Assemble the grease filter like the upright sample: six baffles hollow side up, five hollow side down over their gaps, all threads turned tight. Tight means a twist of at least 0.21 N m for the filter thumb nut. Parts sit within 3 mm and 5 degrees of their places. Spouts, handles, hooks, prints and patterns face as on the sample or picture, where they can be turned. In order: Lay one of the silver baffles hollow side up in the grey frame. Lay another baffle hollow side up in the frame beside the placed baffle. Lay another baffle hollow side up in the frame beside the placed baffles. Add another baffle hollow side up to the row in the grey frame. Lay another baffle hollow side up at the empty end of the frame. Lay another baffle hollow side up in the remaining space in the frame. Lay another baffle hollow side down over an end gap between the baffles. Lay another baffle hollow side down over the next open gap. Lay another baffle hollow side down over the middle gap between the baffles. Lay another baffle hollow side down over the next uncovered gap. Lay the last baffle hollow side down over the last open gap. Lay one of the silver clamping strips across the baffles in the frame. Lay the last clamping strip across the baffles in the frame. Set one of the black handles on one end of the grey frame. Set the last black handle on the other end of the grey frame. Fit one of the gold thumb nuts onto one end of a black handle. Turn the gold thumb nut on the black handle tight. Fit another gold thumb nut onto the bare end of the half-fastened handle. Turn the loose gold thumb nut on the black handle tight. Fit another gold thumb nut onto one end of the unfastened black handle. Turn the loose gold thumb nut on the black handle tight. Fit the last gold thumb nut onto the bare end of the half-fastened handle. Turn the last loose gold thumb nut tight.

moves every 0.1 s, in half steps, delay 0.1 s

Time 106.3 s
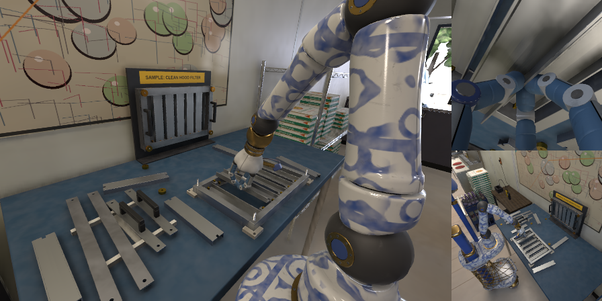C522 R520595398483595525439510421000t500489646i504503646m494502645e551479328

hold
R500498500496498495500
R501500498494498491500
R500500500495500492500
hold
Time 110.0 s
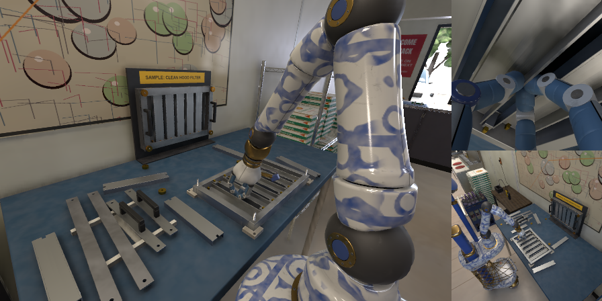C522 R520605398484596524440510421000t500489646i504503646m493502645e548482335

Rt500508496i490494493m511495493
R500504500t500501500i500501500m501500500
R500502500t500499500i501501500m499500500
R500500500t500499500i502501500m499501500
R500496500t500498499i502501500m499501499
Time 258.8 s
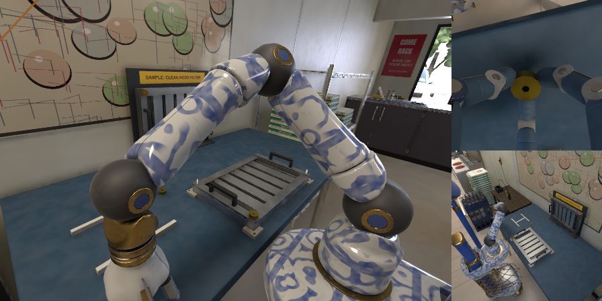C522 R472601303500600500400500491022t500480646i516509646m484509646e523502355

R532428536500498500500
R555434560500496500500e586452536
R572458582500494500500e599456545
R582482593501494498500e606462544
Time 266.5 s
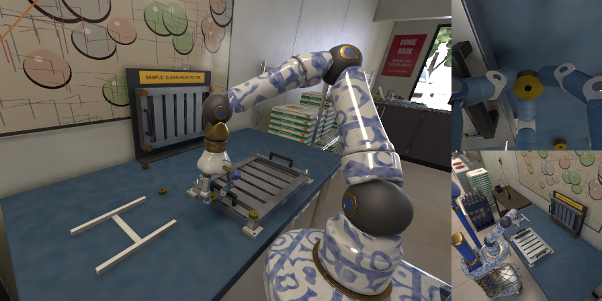C522 R496584376500600500406500466022t500481646i518510646m484509645e573500389

R474470557500412500500e491548546
R474486557500412500500e484552544
R475498555500412500500e480554540
R476502554502412501500e479552534
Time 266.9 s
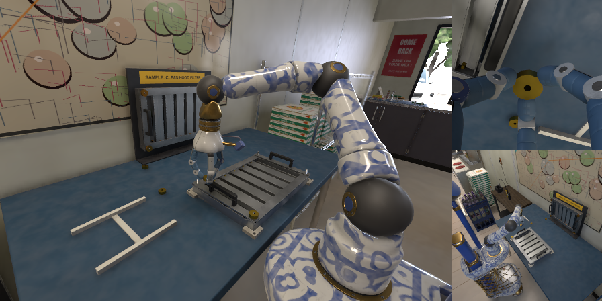C522 R491580386500600499439499421022t500481646i518509646m484509645e570511399

R475508553502414501500e478550531
R475514553502414501500e476550527
R476530554502416501500e477554526
R480542548502422501500e481554523
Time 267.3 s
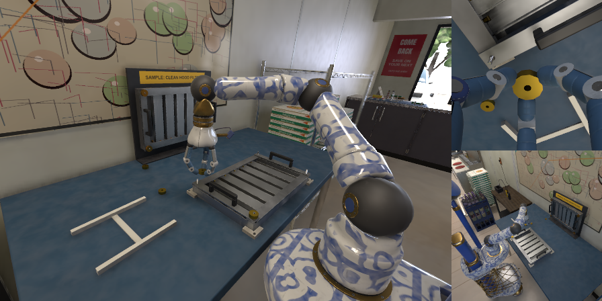C522 R486582398501600499499499400022t500481646i518509646m484509645e565523405

R482542536500438500500
R487536525502458501500
R494520513502478501500
hold
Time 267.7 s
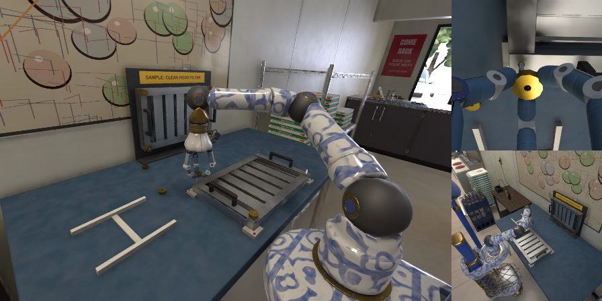C522 R483590405501600499538499408022t500481646i518509646m484509645e563530408

R500500500t500504498i494496498m503498499
hold
R500500500502500501500i494496497
R498498499503500502500
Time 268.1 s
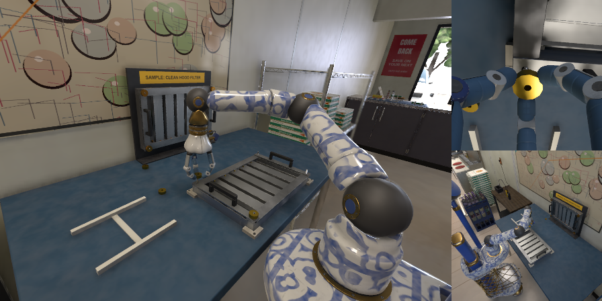C522 R483591405501600500539499408023t500481646i518509646m484509646e563530407

R496496500508500502500
hold
hold
hold
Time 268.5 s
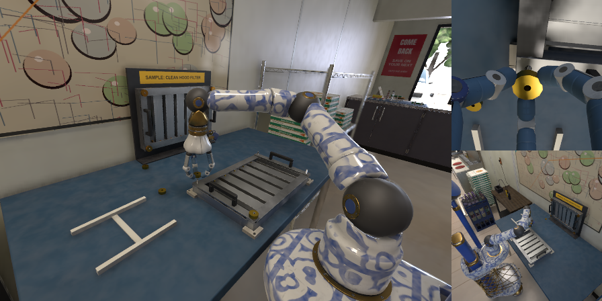C522 R482590406500600503539503408022t500481646i518509646m483509646e563528407

hold
R500504500499500502500
R502508501498500503500
R502510501
R500510500
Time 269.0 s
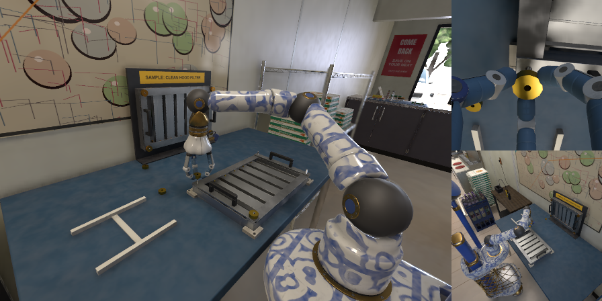C522 R482592406499600502539503408022t500481646i518509646m483509646e564529408

R500510500
R500510500
R500508500
R500508500
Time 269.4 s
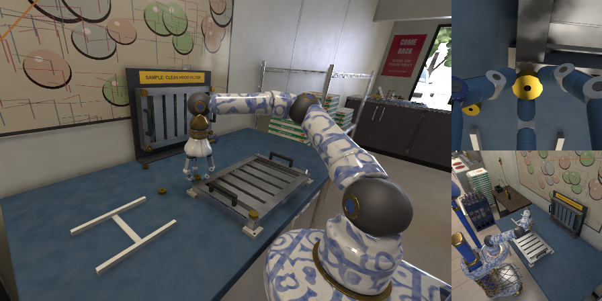C522 R482594406499600502539503408022t500481646i518509646m483509646e564530408

R500508500
R500508500
R500506500
hold
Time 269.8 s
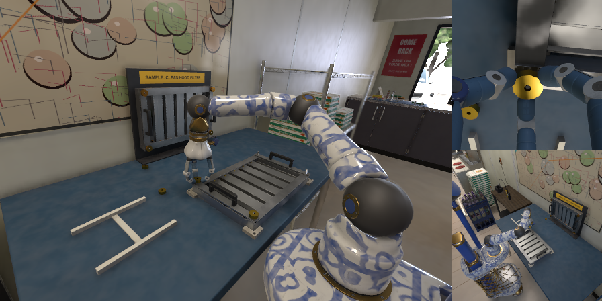C522 R482596406499600502539503408022t500481646i518510646m483509646e564531408

R500500500t500507497i492494496m506497497
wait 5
R500500500500522500500t500505498i494495497m503499499
R500500500500550500500
R500500500500580500500e494482491
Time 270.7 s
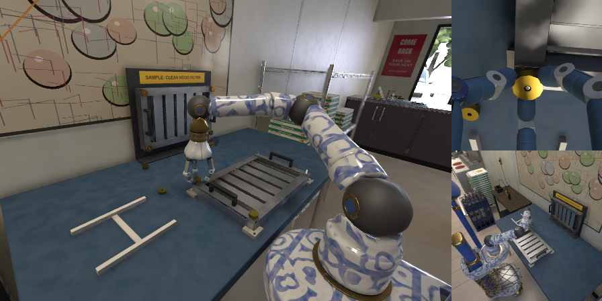C522 R482596406499600503528503404022t500481646i518509646m484509645e563529407

R500500500498600499500
R500500500498612499500e491476488
R499500497500612500500t501506498i492495497m504497498
R499500497500612500500t501507497i491495496m505496497
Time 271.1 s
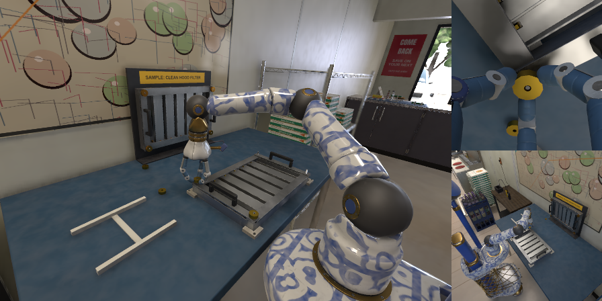C522 R482596406501600502456502410022t500481646i518509646m484509645e562524405

R499500497498614499500i490495496m506496497e492474483
R498500499498612499500t501508496i491495496
R498500499500614500500e493476484
R499500497500614500500
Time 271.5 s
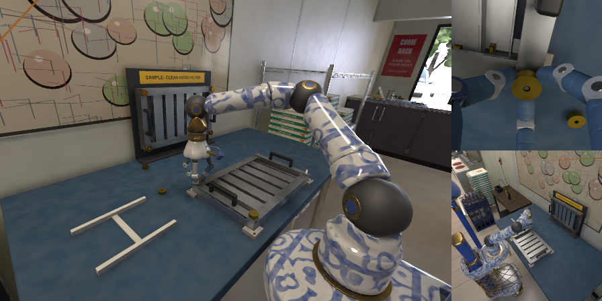C522 R482596406502600501404502473022t500481646i517509646m483508645e560518401

R499500497499612502500e494474482
R497500498500612500500
R497500498500614500500e492474479
R497500498500612500500
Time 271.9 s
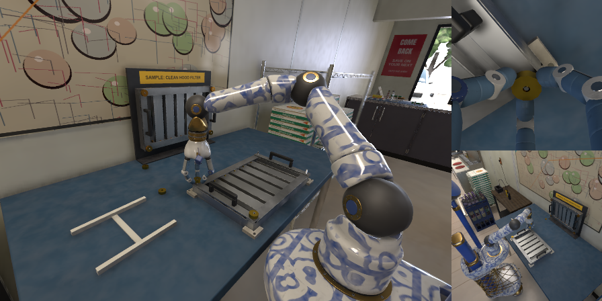C522 R483596406502600500416502554022t500480646i516509645m483508645e558512396

R497500498499612502500
R497500498502614501500e492472474
R497500498502614501500i493494496m508499497
R497500498500614500500
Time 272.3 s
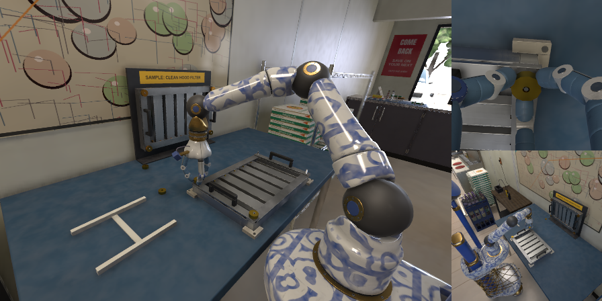C522 R483596406500600499483501599022t500481645i516509645m482508645e556506391

R497500498500614500500e486478473
R496500500500614500500
R497500501500612500500
R497500501501612498500e483482471
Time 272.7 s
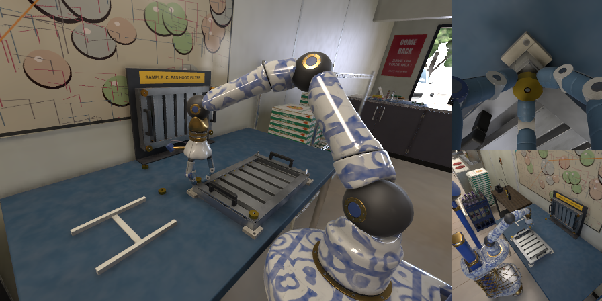C522 R483596405500600499562501578022t500482645i516510645m483510645e553501384

R497500501501610498500t500505498i495494497m506497498
R497500501501590498500t500502499i498498499m502499499
R498500499502562501500t500499500i499500500m499500500
R498500499502510501500t500498500i500501500m498500500e502500501
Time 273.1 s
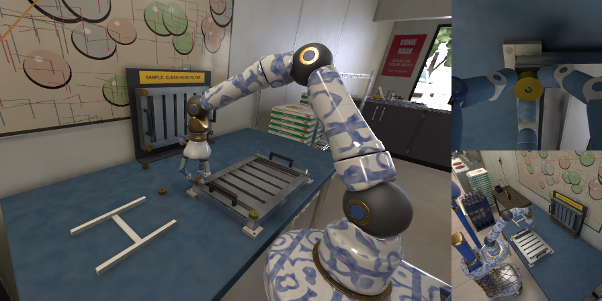C522 R482596405500600500598500518023t500482645i518510646m483511646e550498379

R500500500500462500500t500497500i501501500m498500500
R500500500500422500500m498500500
R500500500500398500500
R500500500500386500500e518520532
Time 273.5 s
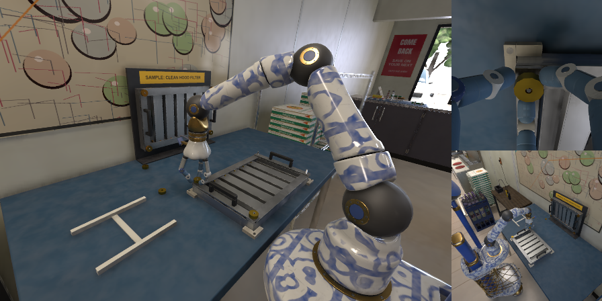C522 R482596405500600500587500550028t500479645i519512646m480511646e552500382

R500500500500384500500
R502500501500384500500t500499501i501500500
R500500500500384500500e518524532
R500500500499386502500t500499500m501501500
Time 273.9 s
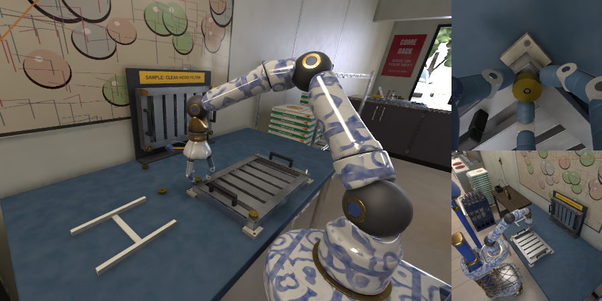C522 R482596405500600500520500598029t500478646i519511646m479511646e556504389

R499500502499386502500
R500500500500386500500t500499500i501501500m500501500e513530529
R500500500500384500500
R502500501500384500500t500498501i501501500m499500500e513532529
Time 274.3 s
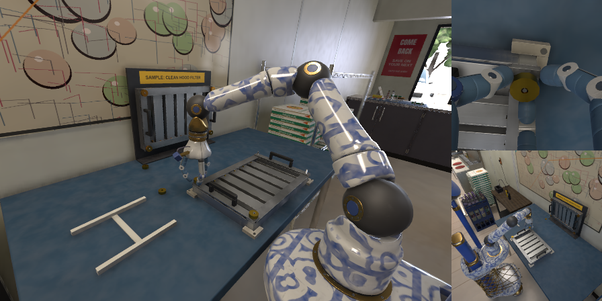C522 R482596405500600500439500580030t500477646i520512646m480512646e559510395

R500500500500384500500m499500501
R500500500500384500500e508534526
R500500500500384500500i501500500
R500500500500386500500e508534521
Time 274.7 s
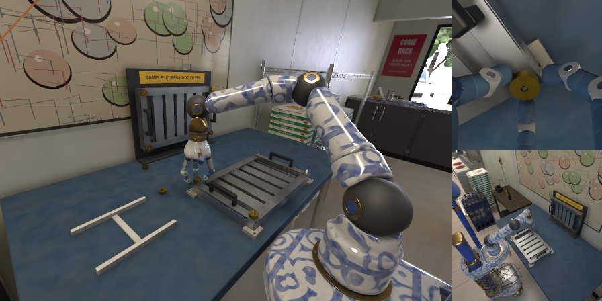C522 R482596406500600500400500506033t500476646i521512646m479512647e561517401

R499500497500386500500
R499500497500386500500e505532519
R500500500500384500500
R502502501500384500500
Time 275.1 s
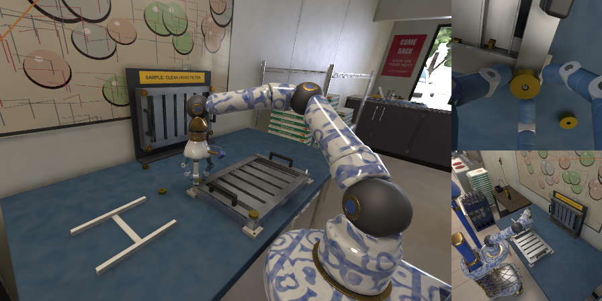C522 R482596405500600500429500429033t500476646i522512646m479512647e562524405

R500500500499384502500t500502501i498499501m503498500e505532515
R500500500499386502500t500508501i494497501m505497500
R500500500502388501500t500510500i491495500e502530513
R501500498502408501500t500506500i495497500m505497500
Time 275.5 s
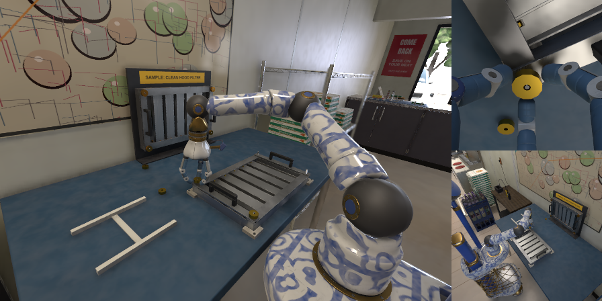C522 R482596406500600500507500400026t500480647i519511647m482510647e563530408

R499500497500434500500t500501499i500500499m505497500
R498500499500464500500t500505498i496496498m504499499
Rt500509496i491493495m507497496
Rt500510496i488491494m508497495
